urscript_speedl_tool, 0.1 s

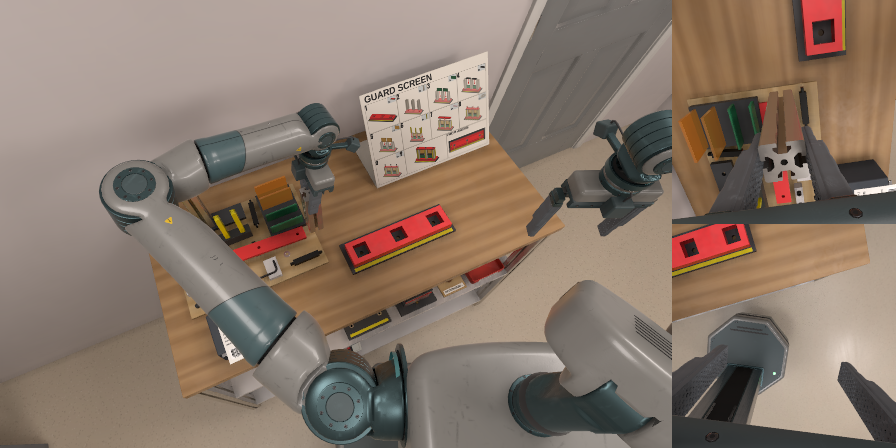R 434 706 353, 0 100 0, 100 0 -1, 128. L -91 849 508, -14 99 -5, 41 1 -91, 40. Base. Camera 1084, -3 89 46, 100 3 0

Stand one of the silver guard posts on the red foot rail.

speedl(in_tool([0.000, 0.000, 0.000, 0.00, 0.00, 0.00]), a=5) # right
rq_move(0) # right
speedl(in_tool([0.175, 0.159, 0.006, 0.00, 0.00, 0.00]), a=5) # left
rq_move(196) # left
set_base([0.000, 0.000, 0.00])
